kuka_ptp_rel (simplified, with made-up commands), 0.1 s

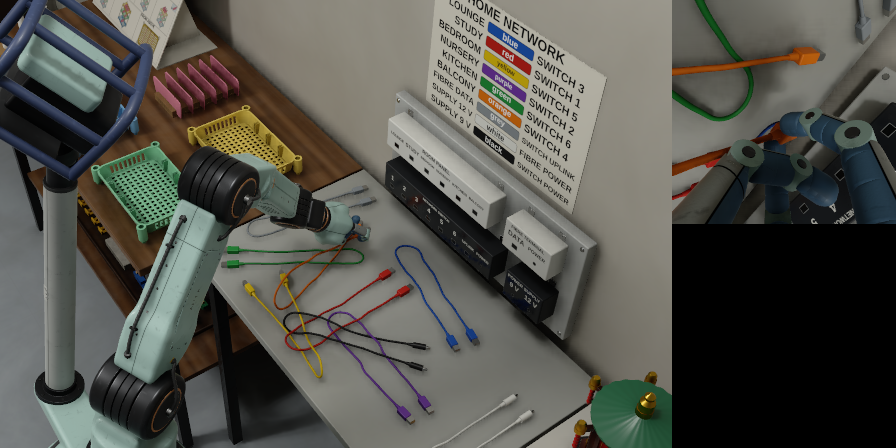R joints -26 22 110 -107 19 120, 566 217 59, 69 6 -72, 72 6 69, 18, tips 0 29 103, 9 0 143, -13 -1 143. Torso joints 114. Base. Camera -269 -919 1465, 40 59 -70, 83 -56 1

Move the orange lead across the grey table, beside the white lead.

PTP_REL {A1 -1.18, A2 -3.24, A3 0.59, A4 10.69, A5 0.41, A6 -10.07}
GRIP(15.6)
